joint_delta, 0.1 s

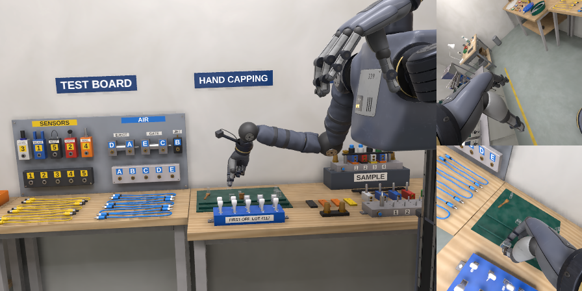R joints -5 41 8 108 16 -91 94, 443 -482 110, 23 22 -95, 9 -98 -20, 2, tips 15 34 124, 17 56 126, 6 45 63, -10 43 56, -22 42 51. L joints 68 122 -30 139 112 -74 29, 291 365 485, 0 0 -100, -100 0 0, 96, tips 15 12 123, 21 -106 124, 4 -106 125, -13 -107 122, -28 -104 102. Torso joints 807. Base. Camera 539 986 505, -4 -99 -17, -100 4 -4

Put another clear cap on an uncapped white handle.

R516478473543491438547498t501509497i501491497m500499501r500500500l501500500 L500500502499501499500500 T499 B500500500
